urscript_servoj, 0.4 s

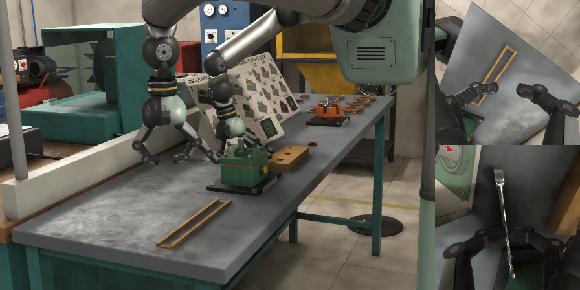R joints 85 25 -118 80 -69 10 -51, 504 -194 13, -22 -4 -97, -94 -27 23, 2, tips 0 -12 129, 23 102 129, 0 7 131, -23 99 132. L joints 121 70 -130 123 -76 2 -12, 414 377 179, 1 0 -100, 87 49 1, 24, tips 0 22 129, 23 -102 129, 0 -20 130, -23 -101 131. Torso joints 836. Base. Camera -187 1353 511, 43 -87 -25, -90 -43 -4
servoj([1.4893, 0.4350, -2.0608, 1.3891, -1.1981, 0.1808, -0.8880]) # right
rq_move(251) # right
set_thumb([0.000, -0.012, 0.129]) # right
set_index([0.023, 0.102, 0.129]) # right
set_middle([0.000, 0.007, 0.131]) # right
set_ring([-0.023, 0.099, 0.132]) # right
servoj([2.1200, 1.2293, -2.2665, 2.1398, -1.3274, 0.0429, -0.2051]) # left
rq_move(207) # left
set_thumb([0.000, 0.022, 0.129]) # left
set_index([0.023, -0.102, 0.129]) # left
set_middle([0.000, -0.020, 0.130]) # left
set_ring([-0.023, -0.101, 0.131]) # left
set_torso([0.836])
set_base([0.000, 0.000, 0.0000])

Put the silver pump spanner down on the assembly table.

servoj([1.4962, 0.4395, -2.0575, 1.3991, -1.2040, 0.1817, -0.8843]) # right
rq_move(255) # right
set_thumb([0.000, -0.007, 0.126]) # right
set_index([0.023, 0.092, 0.137]) # right
set_middle([0.000, -0.001, 0.126]) # right
set_ring([-0.023, 0.091, 0.138]) # right
rq_move(206) # left
set_index([0.023, -0.102, 0.130]) # left
set_ring([-0.023, -0.104, 0.128]) # left
set_base([0.000, 0.000, -0.0001])
